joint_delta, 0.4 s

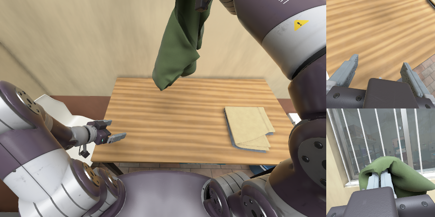R joints -14 -11 10 84 -144 10 144, 532 -90 1594, 96 14 25, 15 -99 -2, 7. L joints 42 -9 42 130 82 45 -158, 333 225 1019, 55 -45 -70, -64 -77 -1, 94. Torso joints 734. Base. Camera 16 1 1602, 60 1 -80, 1 -100 0

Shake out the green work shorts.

R497572358568886545110499 B500500500
